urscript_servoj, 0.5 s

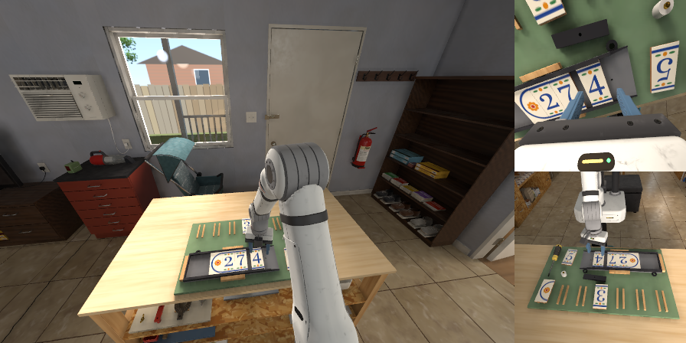R joints -6 28 121 0 32 22, 501 49 81, -1 0 -100, -27 -96 0, 61. Torso joints 531. Camera 12 136 749, 87 -14 -48, -16 -99 0
servoj([-0.1121, 0.4803, 2.1050, -0.0032, 0.5628, 0.3894])
rq_move(113)
set_torso([0.531])

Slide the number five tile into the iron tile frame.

servoj([0.0136, 0.4596, 2.1330, 0.0041, 0.5581, 1.3293])
rq_move(87)
